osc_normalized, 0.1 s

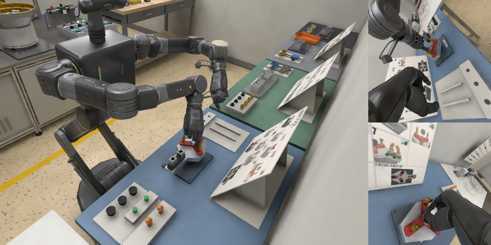R 518 28 957, 2 -1 -100, 60 -80 1, 0, tips 24 51 115, 15 62 125, 6 46 59, -10 44 54, -23 43 49. L 490 263 1004, 41 11 -91, -26 97 0, 29, tips 15 -16 125, 15 -77 125, 7 -43 74, -10 -40 66, -22 -39 59. Base. Camera 847 -593 1613, -42 66 -63, 81 58 7

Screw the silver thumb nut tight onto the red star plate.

[0.000, 0.000, 0.000, 0.000, 0.000, 0.000, 0.82, 0.000, 0.000, 0.000, 0.006, 0.007, -0.002, 0.000, 0.000, 0.000, 0.000, 0.000, 0.000, 0.005, -0.004, 0.011, 0.000, 0.000, 0.000, 0.000, 0.000, 0.000, 0.38, 0.000, 0.000, 0.000, 0.000, 0.000, 0.000, 0.000, 0.000, 0.000, 0.000, 0.000, 0.000, 0.000, 0.000, 0.000, -0.003, 0.000, 0.000]
